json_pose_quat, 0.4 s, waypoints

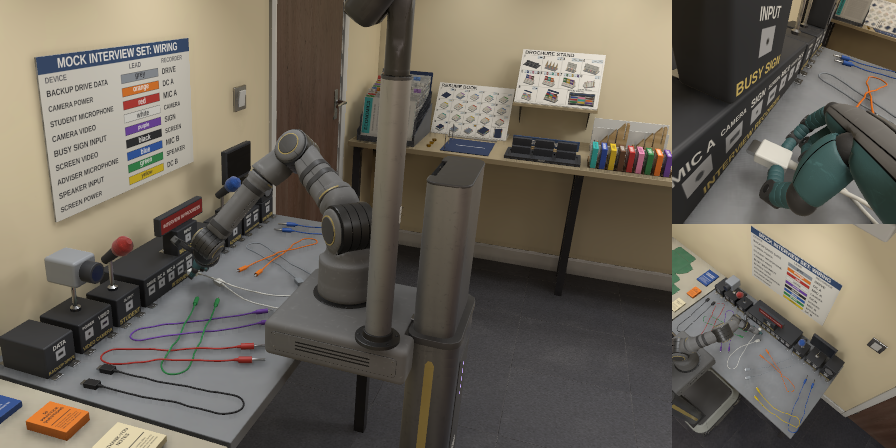R 536 -129 33, 51 0 -86, 0 -100 0, 8, tips 15 24 90, 15 52 92, 6 37 53. Base. Camera -336 1226 806, 31 -88 -36, -94 -34 4
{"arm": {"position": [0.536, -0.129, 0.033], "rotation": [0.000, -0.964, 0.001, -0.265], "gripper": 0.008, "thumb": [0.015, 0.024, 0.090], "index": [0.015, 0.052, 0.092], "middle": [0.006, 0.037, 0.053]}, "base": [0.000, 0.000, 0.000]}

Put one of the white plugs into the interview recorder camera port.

{"arm": {"position": [0.543, -0.131, 0.033], "rotation": [0.000, -0.963, 0.007, -0.268], "gripper": 0.000, "thumb": [0.015, 0.032, 0.087], "index": [0.016, 0.044, 0.088]}}
